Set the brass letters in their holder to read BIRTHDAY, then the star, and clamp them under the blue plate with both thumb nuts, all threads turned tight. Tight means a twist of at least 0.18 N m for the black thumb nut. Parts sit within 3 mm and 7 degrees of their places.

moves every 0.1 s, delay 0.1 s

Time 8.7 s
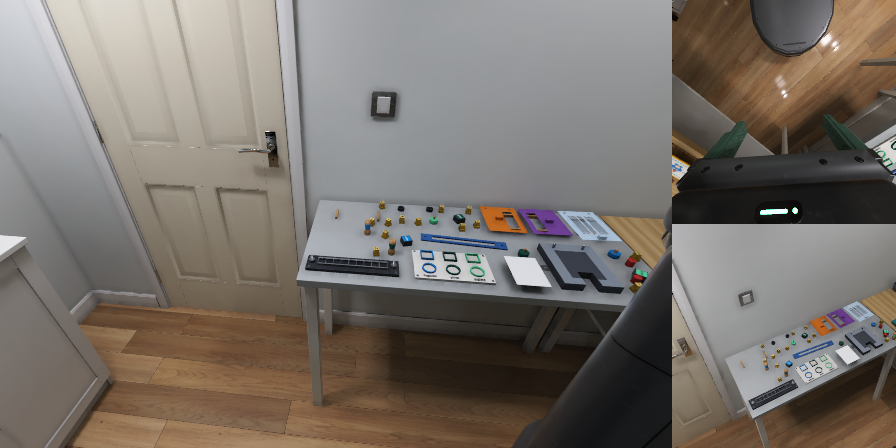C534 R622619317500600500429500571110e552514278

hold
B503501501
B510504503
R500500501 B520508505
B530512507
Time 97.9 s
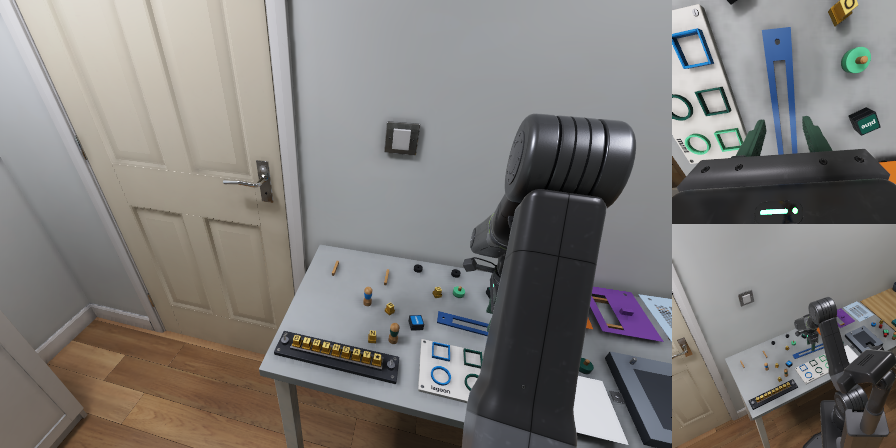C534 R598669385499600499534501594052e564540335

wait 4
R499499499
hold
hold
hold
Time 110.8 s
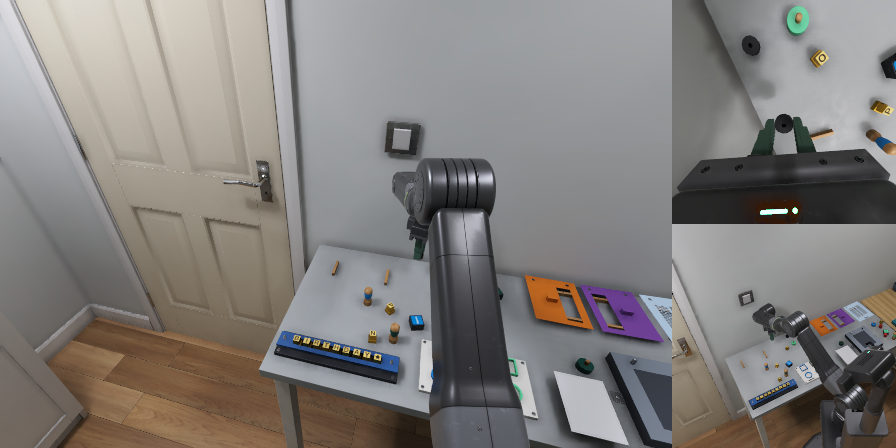C535 R561658439500600500455500411026e544562358

R456484468500463500500
R449494463500460500500
R447498461499459500500
R446499460499459500500
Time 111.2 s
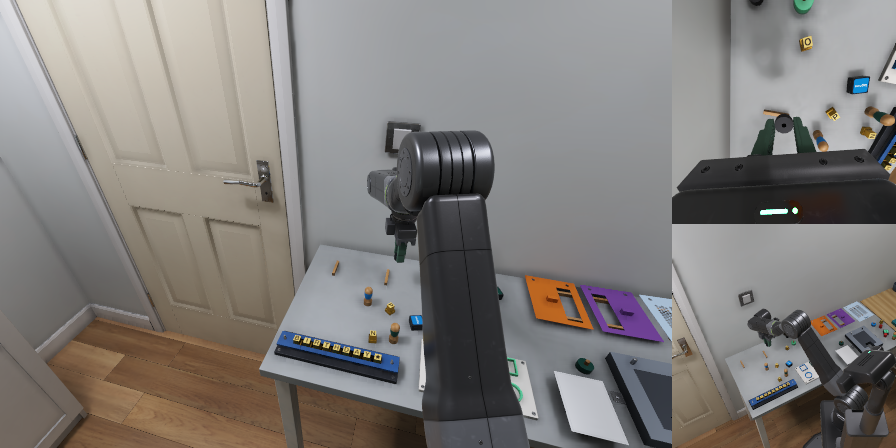C535 R542652425501600500508500400026e535548347

R446499460500459500500
R446499460500459501500
R446499460499459501500
R446499461499459500500
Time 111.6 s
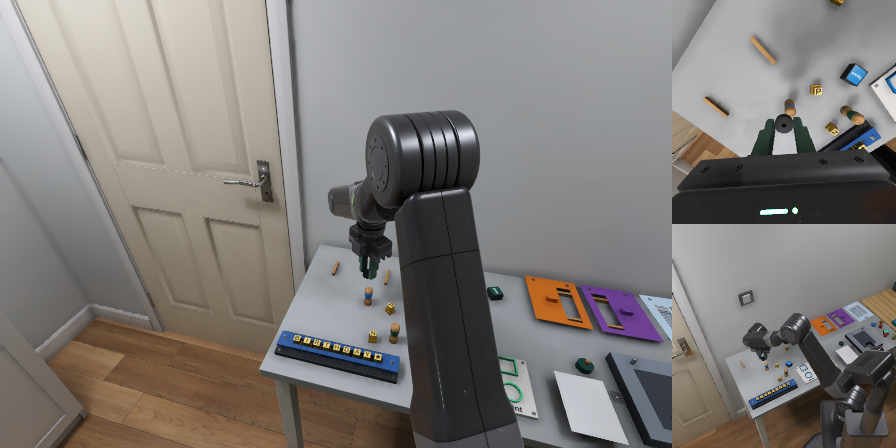C534 R519652409501600500564500423026e524539336

R446499461500459500500
R446499461500459500500
R447500461499459501500
R447503461499459501500
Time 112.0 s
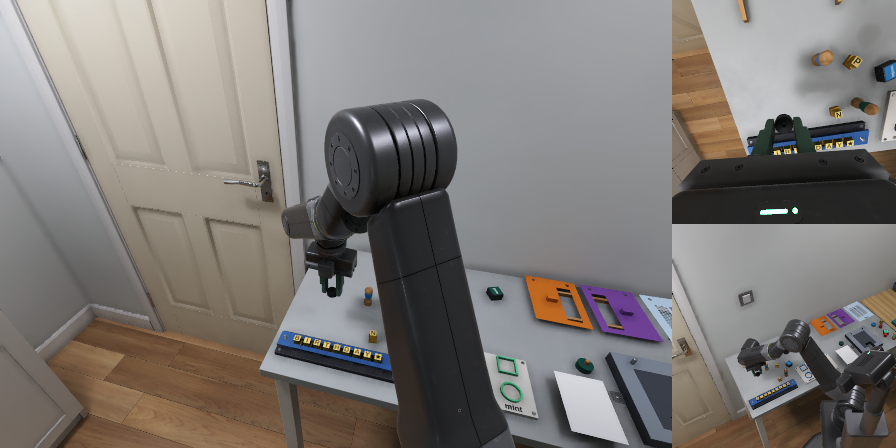C534 R496652393501600501597499475026e513534325

R449508462499460501500
R455518467499463500500
R464527474500467500500
R478525484500478501500
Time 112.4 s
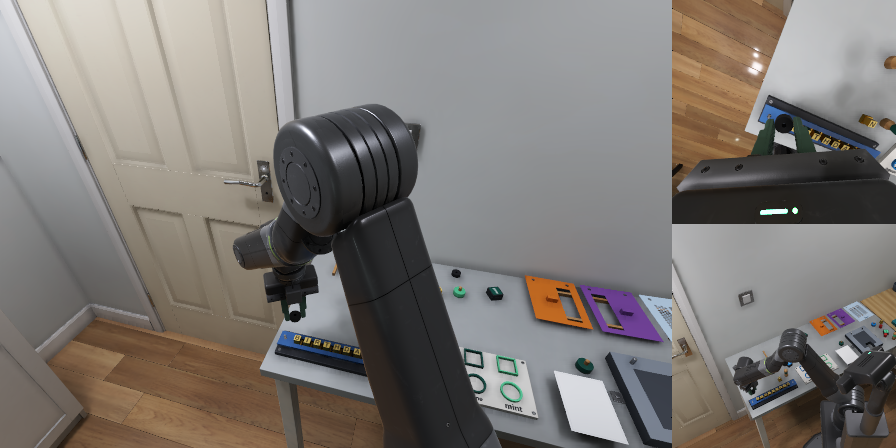C534 R475658378501600500595499531026e503533318

R490515492500488501500
R498506497
hold
hold
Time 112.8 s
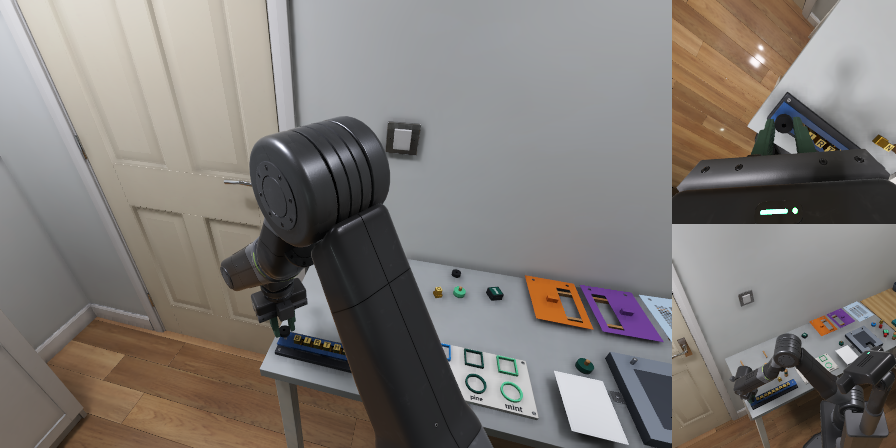C534 R470664375501600500588499547026e497536319

hold
hold
hold
R501500501
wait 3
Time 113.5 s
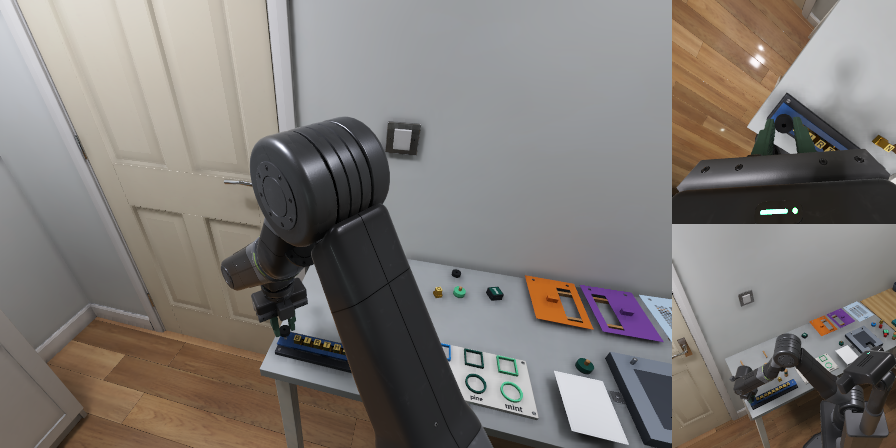C534 R471664375501600500589499546026e497536319

R501501500
R501503500500500501500
R501503500
R501503499
R501504499
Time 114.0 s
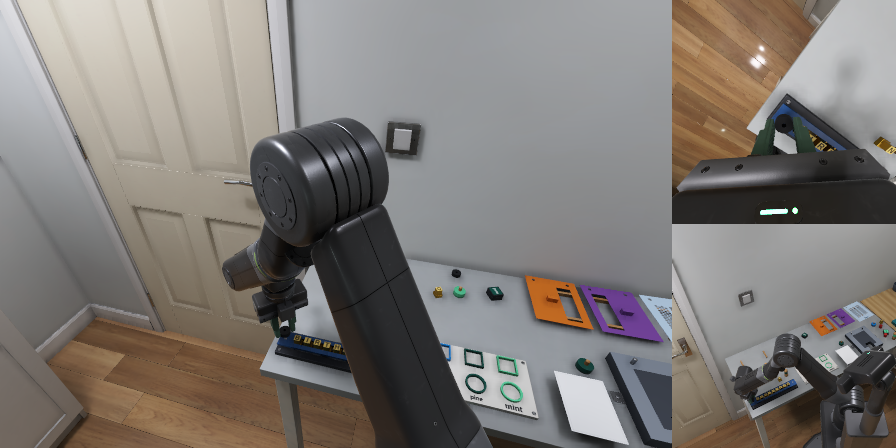C534 R471665375500600500589500546026e497537319

R501505499
R501505500
R501503500500502500500
R501501500500516500500
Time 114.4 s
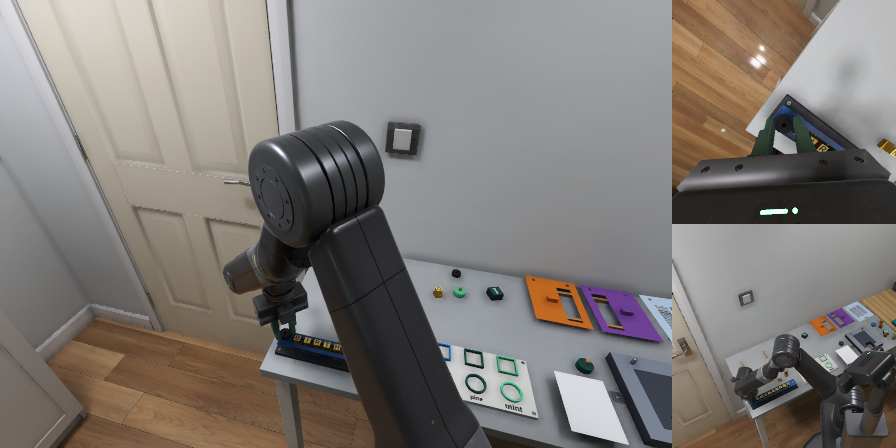C534 R471667375500600500589500546026e496538320

R501500500500534500500
R501500500500548500500
R502500500500556500500
R502500500500559500500
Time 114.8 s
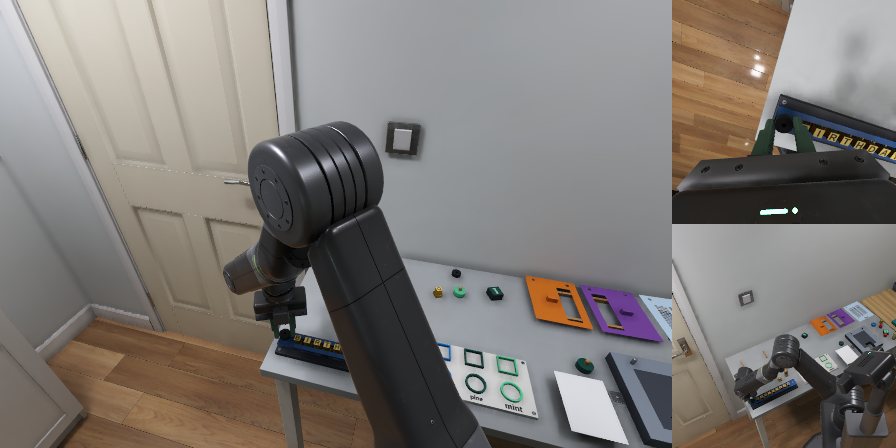C534 R470667375500600500599500515026e496538321

R502500500500559500500
R502500500500559500500
R502500500500559500500
R502500499500560500500
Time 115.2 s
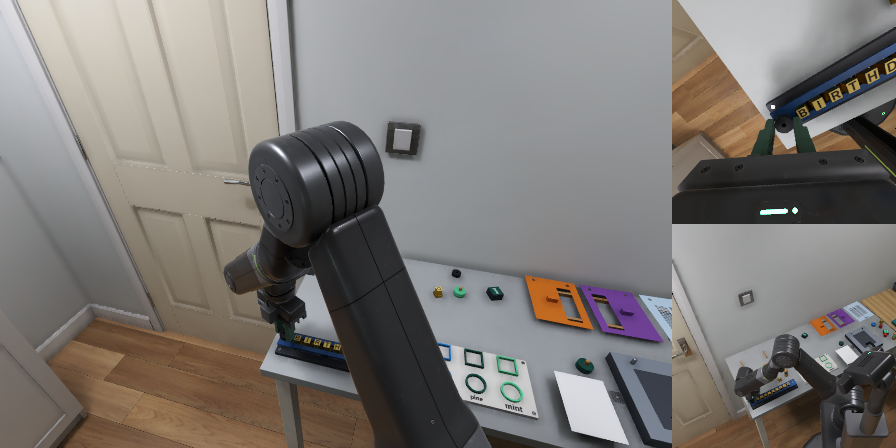C534 R471667375499600500576500435026e496538321

R502500499500560499500
R502500499500559499500
R502500499500559500500
R502500499500559500500
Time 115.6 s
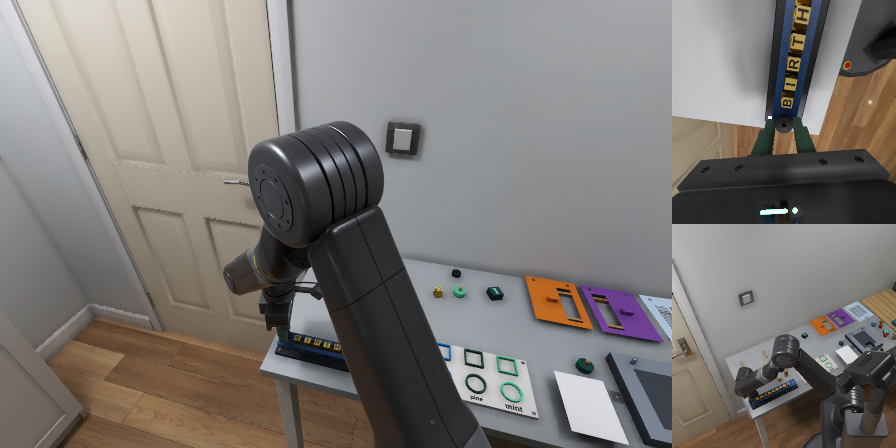C534 R471667375500600500487500401026e496538320

R502500499500559500500
R501500499499560500500
R501500499499560500500
R501500499500559500500
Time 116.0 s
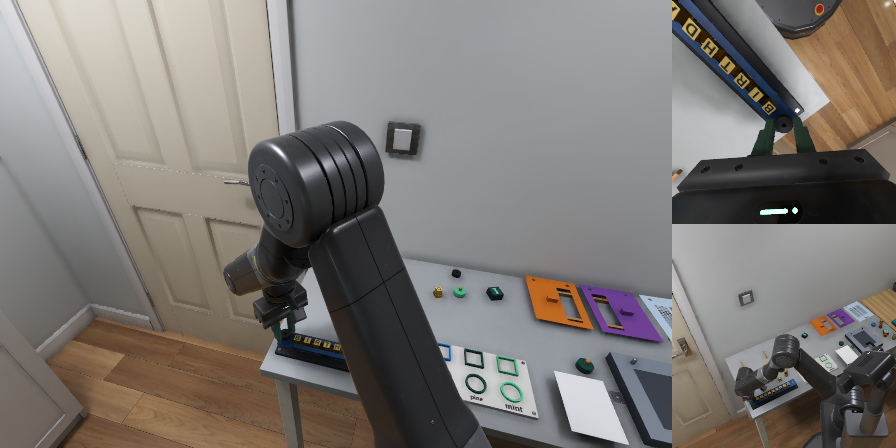C534 R470667375500600500415500447026e496538320

R501500499500559500500
R501500499500559500500
R501500499500560500500
R501500499500560500500
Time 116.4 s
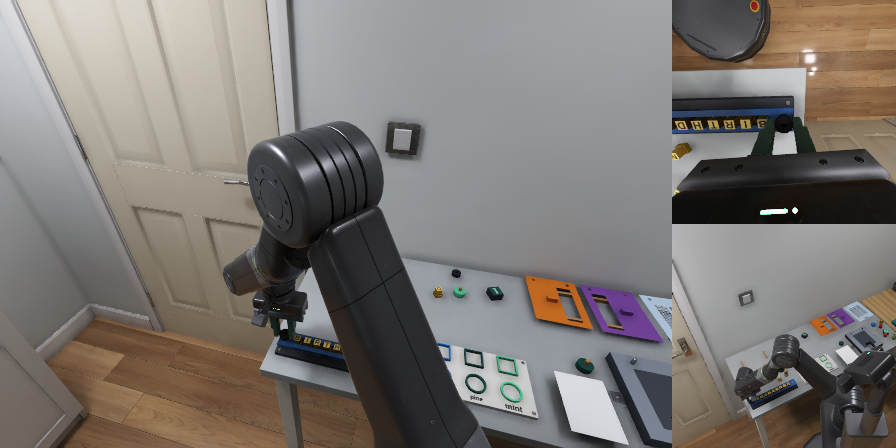C534 R470667375500600500405500530026e496538320

R501500499500559500500
R501500500500559500500
R501500500500559500500
R501500500500560500500
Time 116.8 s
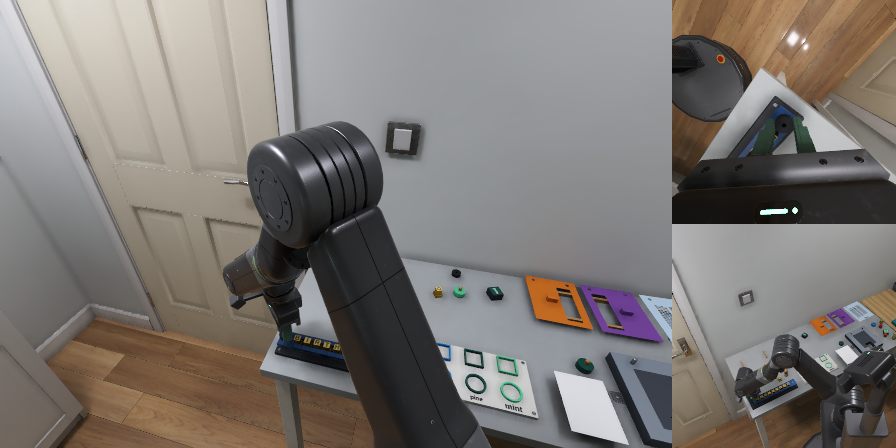C534 R470667375500600500463500593026e496538320

R501500500500558500500
R501500500500550500500
R501499500500538500500
R501499500500522501500
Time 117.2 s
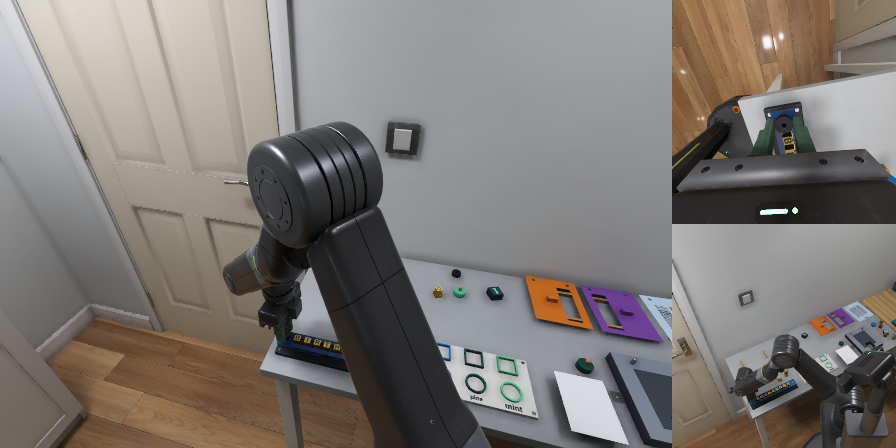C534 R470667375500600500535500594026e496538321

hold
R501499500500501500500
hold
hold
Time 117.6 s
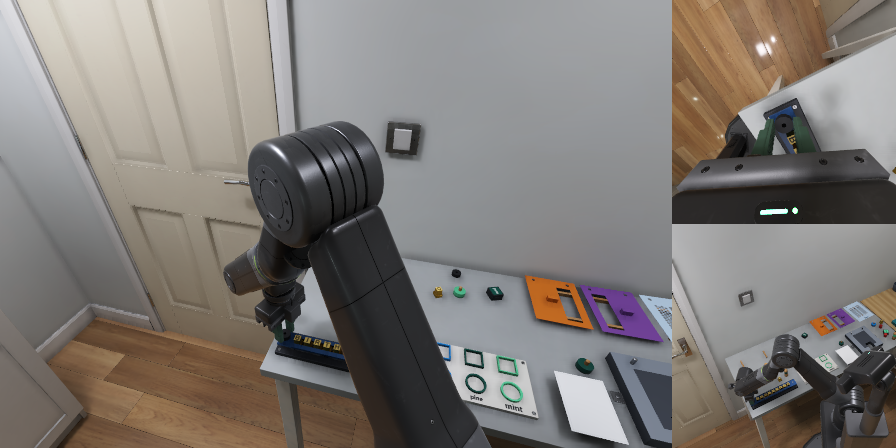C534 R470667375500600500559500581026e496538320

R501499500500500500510
R501499500500500500507
hold
hold
R501500500500497500500
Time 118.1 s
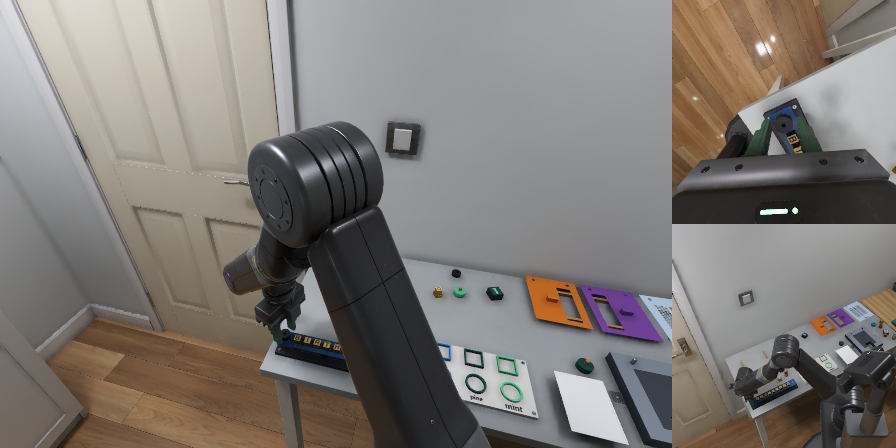C534 R471667375500600500559500581036e496538320

R501500499500484500500
R501499499500468500500
R501498499500455500500
R501498499500447500500
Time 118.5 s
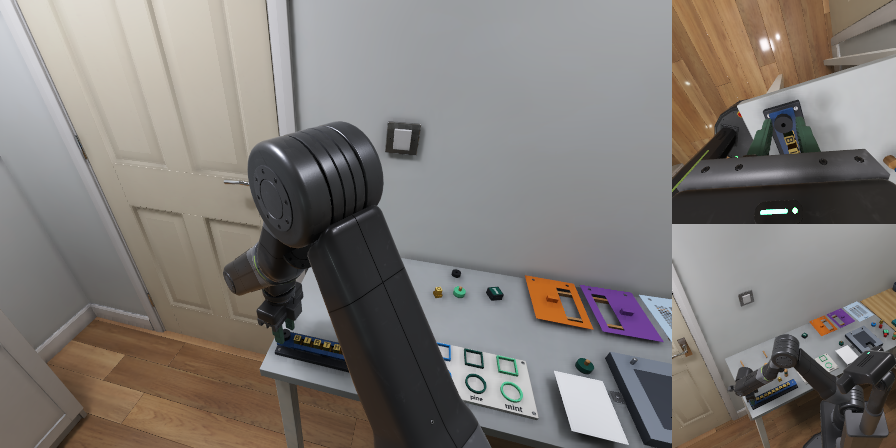C534 R471667375500600500545500589033e496538320

R501499499500444501500
R500499500500443501500
R501500500500444500500
R501500499500444500500
